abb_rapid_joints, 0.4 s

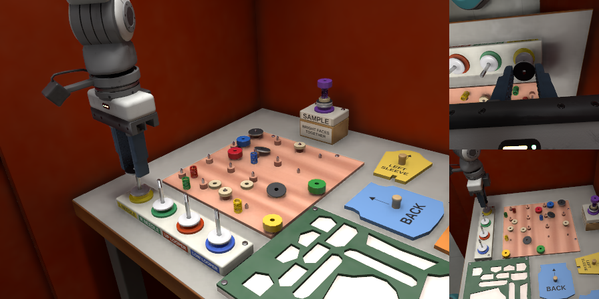R joints -6 33 119 0 28 38, 513 52 73, 0 0 -100, 52 85 0, 31. Torso joints 526. Base. Camera 7 -243 368, 86 25 -45, 23 -97 -9
MoveAbsJ [-6.5,32.8,119.2,0.3,27.9,37.6], vmax, fine, tool0;
g_MoveTo 30.8;
Set_torso [525.8];
Set_base [0.0,0.0,0.0];

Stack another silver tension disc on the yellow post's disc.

MoveAbsJ [-6.5,34.3,119.1,0.3,26.6,37.6], vmax, fine, tool0;
g_MoveTo 22.7;
